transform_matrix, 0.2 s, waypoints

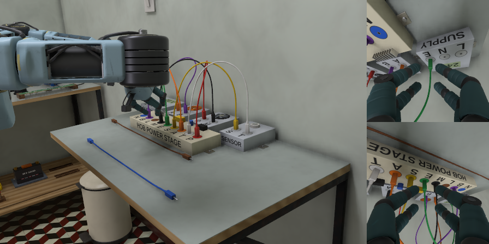R 516 -24 918, 58 31 -75, -46 89 1, 26, tips 19 -22 131, 19 20 131, -19 20 131, -19 -25 131. L 641 233 918, 58 -26 -77, 39 92 -2, 23, tips 19 20 131, 19 -20 131, -19 -19 130, -19 19 131. Base. Camera -4 -941 1199, 54 78 -30, 81 -58 -7
right matrix: -0.672 -0.458 0.582 0.516 -0.338 0.889 0.309 -0.024 -0.659 0.012 -0.752 0.918; gripper: 0.026; thumb: 0.019 -0.022 0.131; index: 0.019 0.020 0.131; middle: -0.019 0.020 0.131; ring: -0.019 -0.025 0.131
left matrix: -0.717 0.388 0.579 0.641 0.289 0.922 -0.259 0.233 -0.634 -0.018 -0.773 0.918; gripper: 0.023; thumb: 0.019 0.020 0.131; index: 0.019 -0.020 0.131; middle: -0.019 -0.019 0.130; ring: -0.019 0.019 0.131
base: 0.000 0.000 0.000

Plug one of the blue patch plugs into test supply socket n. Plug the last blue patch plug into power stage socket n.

right matrix: -0.641 -0.619 0.453 0.494 -0.506 0.785 0.357 -0.030 -0.577 0.000 -0.817 0.929; gripper: 0.019; thumb: 0.019 -0.017 0.131; index: 0.019 0.017 0.131; middle: -0.019 0.017 0.131; ring: -0.019 -0.019 0.131
left matrix: -0.678 0.567 0.467 0.617 0.463 0.824 -0.327 0.235 -0.571 -0.006 -0.821 0.928; gripper: 0.015; thumb: 0.019 0.014 0.129; index: 0.019 -0.010 0.128; middle: -0.019 -0.010 0.128; ring: -0.019 0.009 0.128
